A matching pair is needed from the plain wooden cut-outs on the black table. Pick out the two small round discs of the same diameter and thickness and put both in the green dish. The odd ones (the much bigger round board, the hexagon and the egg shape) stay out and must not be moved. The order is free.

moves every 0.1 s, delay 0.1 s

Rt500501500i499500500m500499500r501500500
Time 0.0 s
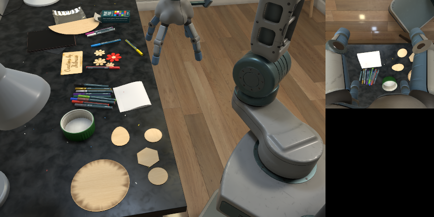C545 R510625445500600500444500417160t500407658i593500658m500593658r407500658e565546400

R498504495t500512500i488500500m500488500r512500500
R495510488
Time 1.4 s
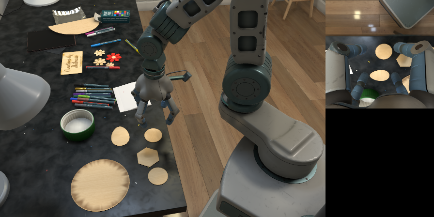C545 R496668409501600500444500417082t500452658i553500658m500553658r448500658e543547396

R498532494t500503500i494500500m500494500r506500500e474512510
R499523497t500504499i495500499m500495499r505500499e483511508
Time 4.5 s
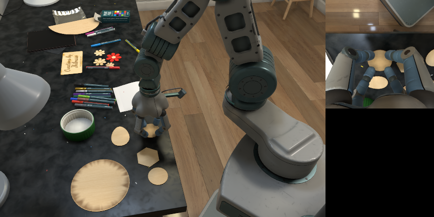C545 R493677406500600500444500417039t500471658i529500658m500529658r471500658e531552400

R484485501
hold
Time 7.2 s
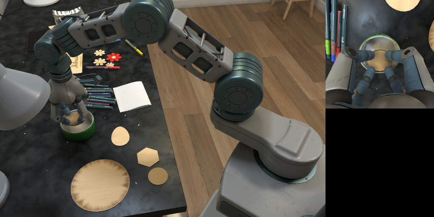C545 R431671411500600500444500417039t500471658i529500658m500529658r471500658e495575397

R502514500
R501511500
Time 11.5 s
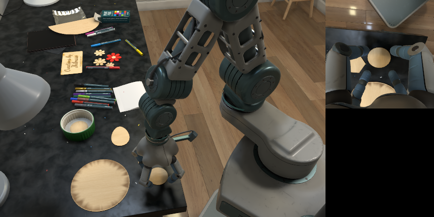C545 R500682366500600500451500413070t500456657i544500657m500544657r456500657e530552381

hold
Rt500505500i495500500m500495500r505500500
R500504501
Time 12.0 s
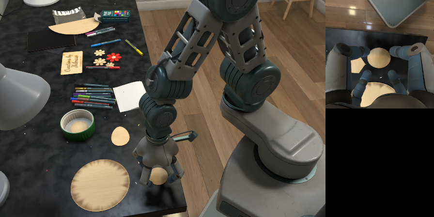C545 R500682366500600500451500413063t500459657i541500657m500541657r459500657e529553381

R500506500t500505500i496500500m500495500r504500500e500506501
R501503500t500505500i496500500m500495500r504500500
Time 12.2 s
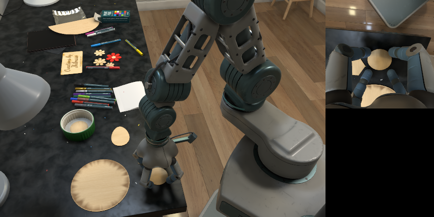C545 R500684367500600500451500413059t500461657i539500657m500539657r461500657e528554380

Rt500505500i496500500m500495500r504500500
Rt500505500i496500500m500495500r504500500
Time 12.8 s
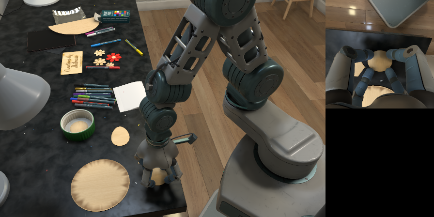C545 R500685367500600500451500413044t500470658i532500657m500532658r467500657e529555381

Rt500502500i496500500m500495500r504500500
Rt500499500i496500500m500499500r499500500
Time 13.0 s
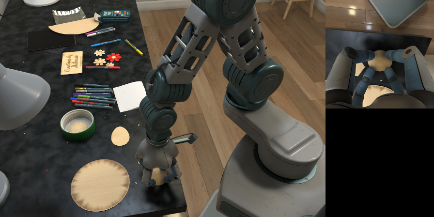C545 R500685367500600500451500413039t500472658i529500657m500530658r471500657e529555381

Rt500502499i499500500m500498499r501500500
Rt500508497i491500496m500490496r508500497
Rt500513495i483500492m500481492r517500493
Rt500517493i477500489m500475489r523500490
R500501501
R500496501
R499489502
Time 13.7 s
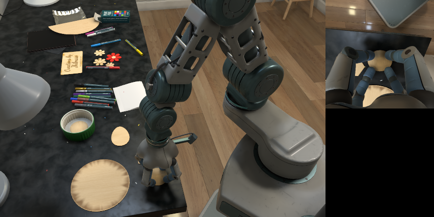C545 R500685367500600500451500413039t500472658i529500657m500529658r471500657e529555381

R496480504e518494512
R491474506
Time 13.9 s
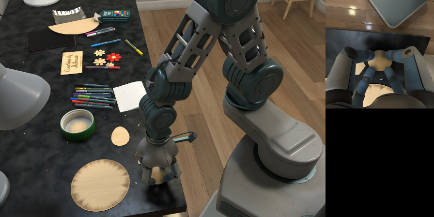C545 R500683367500600500451500413039t500472658i529500657m500529658r471500657e531554382

R487474509
R484479509
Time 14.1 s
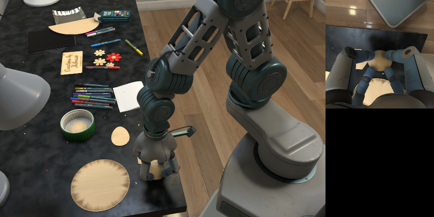C545 R498677368500600500451500413038t500472658i529500657m500529658r471500657e535552385

R489488506
R496496503
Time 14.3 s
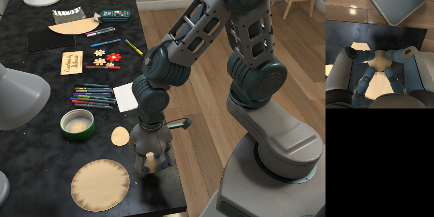C545 R495672370500600500451500413038t500472658i529500657m500529658r471500657e537551387

hold
hold
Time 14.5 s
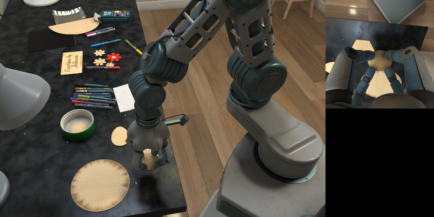C545 R494671371500600500451500413038t500472658i529500657m500529658r471500657e537551388

R491497506
R481494513
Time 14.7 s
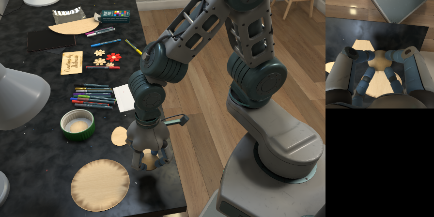C545 R494671371500600500451500413038t500472658i529500657m500529658r471500657e537551388

R469493520
R462493525
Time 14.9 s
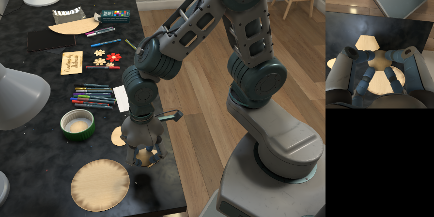C545 R488670375500600500451500413038t500472658i529500657m500529658r471500657e536551389

R457494528
R456495530
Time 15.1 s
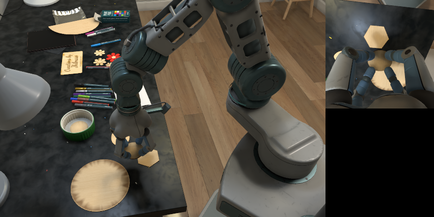C545 R480668380500600500451500413038t500472658i529500657m500529658r471500657e532553390

R456496530
R456497529
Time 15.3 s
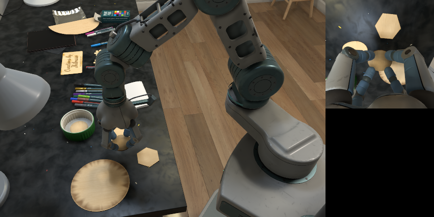C545 R470667386501600500451500413038t500472658i529500657m500529658r471500657e526555392

R456499529
R456501530
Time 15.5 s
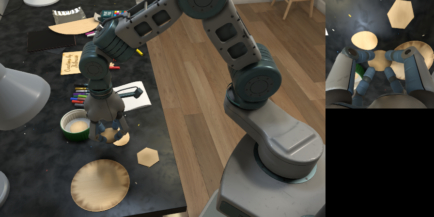C545 R461667392501600500451500413038t500472658i529500657m500529658r471500657e520558394

R456503529
R457504528
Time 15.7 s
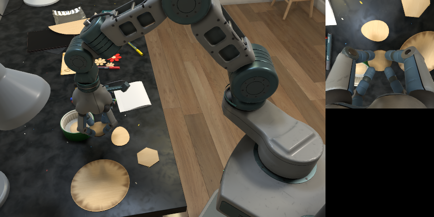C545 R451667399501600500451500413038t500472658i529500657m500529658r471500657e514562396

R460505526
R465506523
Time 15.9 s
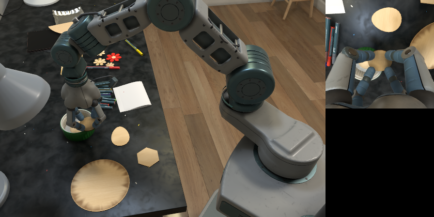C545 R442668405501600500451500413038t500472658i529500657m500529658r471500657e507568398

R474506517
R483505511
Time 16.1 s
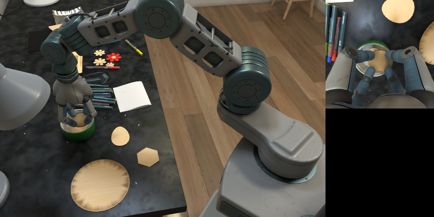C545 R435669409501600500451500413038t500472658i529500657m500529658r471500657e501573399

R492503505
R497501502
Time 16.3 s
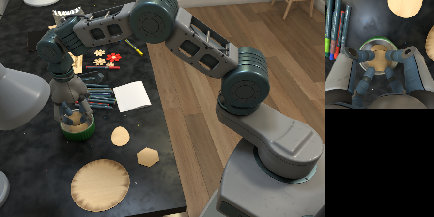C545 R432670411501600500451500413038t500472658i529500657m500529658r471500657e498577400

hold
hold
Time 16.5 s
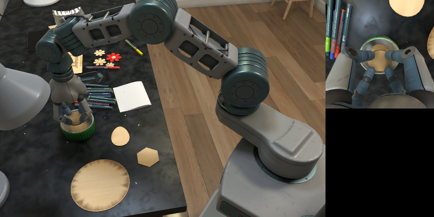C545 R432670411500600500451500413038t500472658i529500657m500529658r471500657e497577400

R501506500
R500512500
R500515500
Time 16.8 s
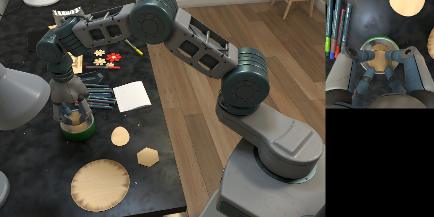C545 R432671411500600500451500413038t500472658i529500657m500529658r471500657e497578400

R500513500
R500510500
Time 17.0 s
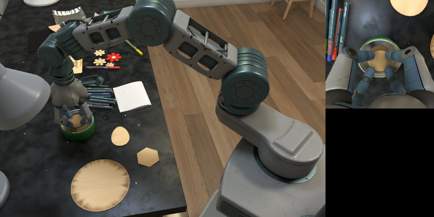C545 R432674411500600500451500413038t500472658i529500657m500529658r471500657e496579400

R500507500
R500504500
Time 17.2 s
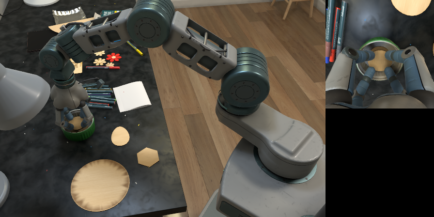C545 R432677411500600500451500413038t500472658i529500657m500529658r471500657e496580400

hold
hold
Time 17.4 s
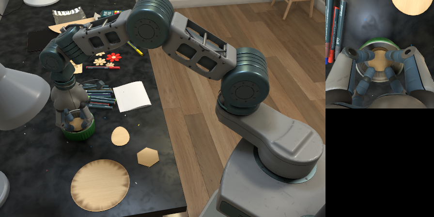C545 R432678411500600500451500413038t500472658i529500657m500529658r471500657e496580400

hold
Rt500515494i479500491m500478490r520500491
R500499500t500508496i488500495m500487494r511500495
Rt500500499i499500499m500498498r501500499
Rt500497500i503500500m500502500r497500500
Rt500496500m500503500
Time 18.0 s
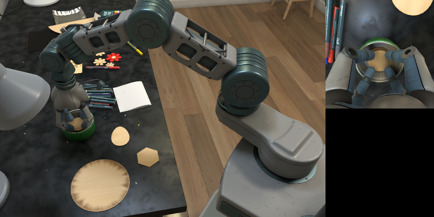C545 R432678411500600500451500413039t500472657i529500657m500529658r471500657e496580400

Rr496500500
R500497500m500502500r498500500
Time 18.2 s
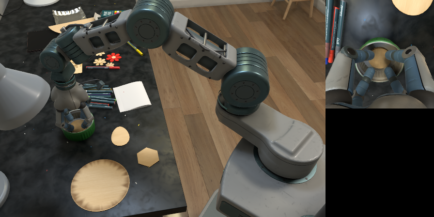C545 R432678411500600500451500413041t500470657i530500657m500530657r470500657e496580400

R500491500
R500485500t500501500
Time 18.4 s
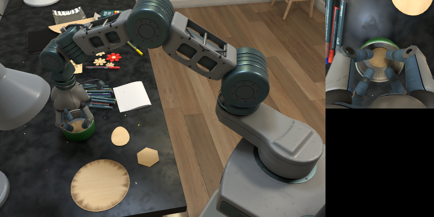C545 R432677411500600500451500413045t500468657i532500657m500532658r468500657e496580400

R500481500
R500484500
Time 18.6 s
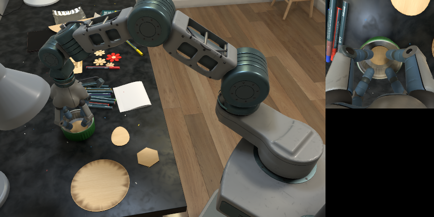C545 R432674411500600500451500413045t500468657i532500657m500532657r468500657e497579400

R500491500
hold
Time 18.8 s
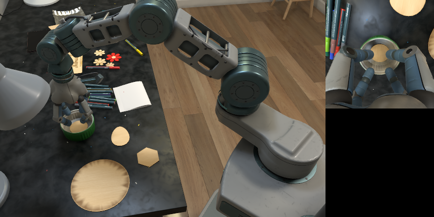C545 R432670411500600500451500413044t500469657i532500657m500532657r468500657e497577400

hold
hold
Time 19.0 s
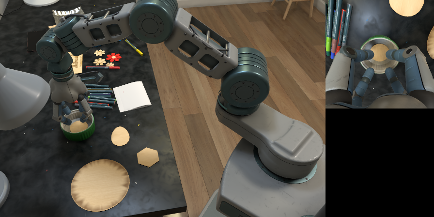C545 R432670411500600500451500413044t500469657i532500657m500532657r468500657e498577400

R503490499t500487500i512500500m500512500r488500500
R508479497t500475500i524500500m500524500r476500500e514489501
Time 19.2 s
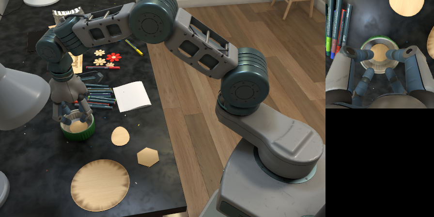C545 R432670411500600500451500413044t500469657i532500657m500532657r468500657e497577400

R520469493t500474500i526500500m500526500r474500500e524478500
R531467490
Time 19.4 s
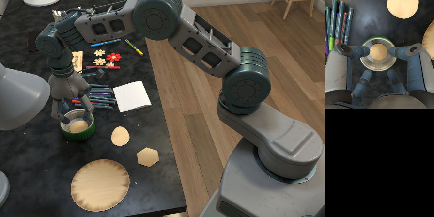C545 R434664410500600500451500413074t500452658i546500658m500546658r454500658e500575400

R536471488
R535478488
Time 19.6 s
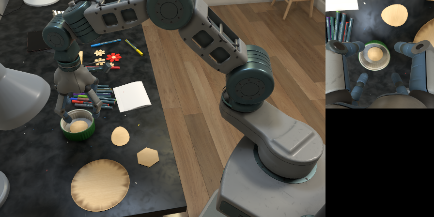C545 R441657408499600500451500413096t500442657i557500658m500557658r443500657e507568400

R527485491
R519491493
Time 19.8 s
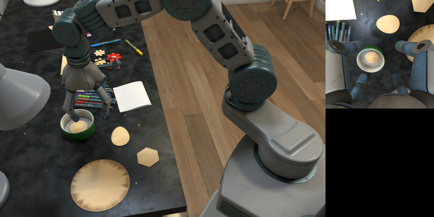C545 R448653406499600500451500413099t500441657i559500657m500559657r441500657e514562399

R510496496
hold
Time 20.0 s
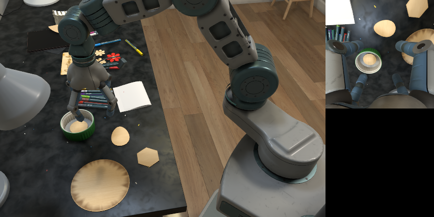C545 R452651405499600500451500413099t500441657i559500657m500559657r441500657e518559399

hold
hold
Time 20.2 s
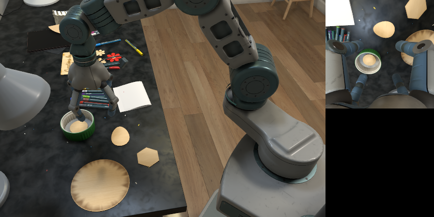C545 R452651405500600500451500413099t500441657i559500657m500559657r441500657e519559399

hold
hold
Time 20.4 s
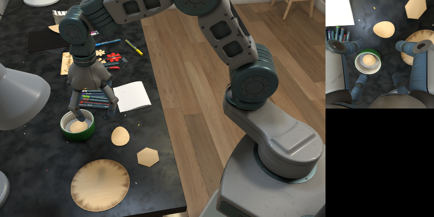C545 R452651405500600500451500413099t500441657i559500657m500559657r441500657e519559399

hold
hold
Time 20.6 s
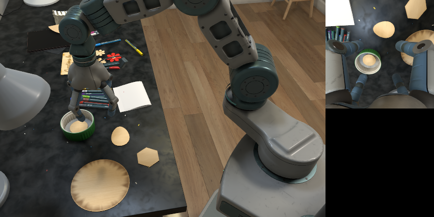C545 R452651405500600500451500413099t500441657i559500657m500559657r441500657e519559399

hold
hold
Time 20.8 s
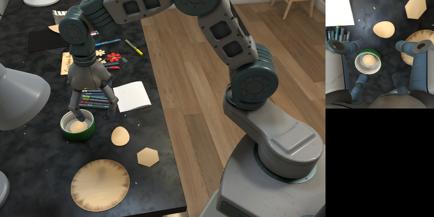C545 R452651405500600500451500413099t500441657i559500657m500559657r441500657e519559399

hold
hold
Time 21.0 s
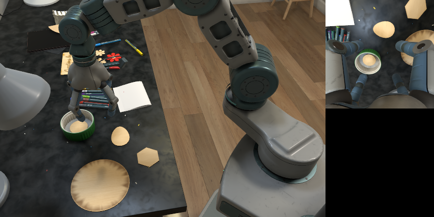C545 R452651405500600500451500413099t500441657i559500657m500559657r441500657e519559399

done
